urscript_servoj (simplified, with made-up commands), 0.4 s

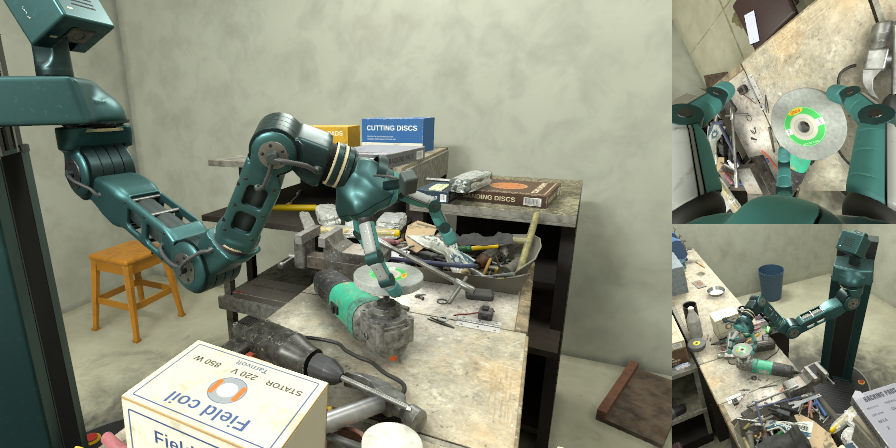R joints 56 62 84 38 -85 158, 520 -456 152, 46 -12 -88, -85 22 -47, 115, tips 0 -70 153, 54 31 153, -55 32 154. Torso joints 368. Camera 234 -980 368, 32 91 -26, 94 -34 -2
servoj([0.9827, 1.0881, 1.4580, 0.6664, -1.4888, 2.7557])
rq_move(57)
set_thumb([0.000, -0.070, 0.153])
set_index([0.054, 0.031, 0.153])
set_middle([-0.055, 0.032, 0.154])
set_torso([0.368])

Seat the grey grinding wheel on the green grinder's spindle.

servoj([0.9812, 1.0686, 1.4672, 0.6657, -1.4828, 2.7520])
rq_move(82)
set_index([0.032, 0.019, 0.152])
set_middle([-0.030, 0.016, 0.152])
